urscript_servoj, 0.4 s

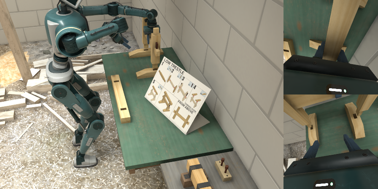R joints 100 -11 -113 99 54 -84 -60, 434 113 184, 71 -1 -71, -1 -100 0, 81. L joints 88 6 -84 47 85 -93 -50, 599 59 212, 0 1 -100, 100 -2 0, 36. Torso joints 400. Base. Camera 114 -1797 1220, 17 77 -61, 98 -22 0
servoj([1.7481, -0.1981, -1.9701, 1.7341, 0.9407, -1.4581, -1.0434]) # right
rq_move(68) # right
servoj([1.5385, 0.1018, -1.4711, 0.8281, 1.4766, -1.6240, -0.8665]) # left
rq_move(172) # left
set_torso([0.400])
set_base([0.000, 0.000, 0.0000])

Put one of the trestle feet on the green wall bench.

servoj([1.7492, -0.1964, -1.9699, 1.7400, 0.9391, -1.4602, -1.0390]) # right
servoj([1.5114, 0.1387, -1.4652, 0.8563, 1.4677, -1.5939, -0.8673]) # left
rq_move(255) # left
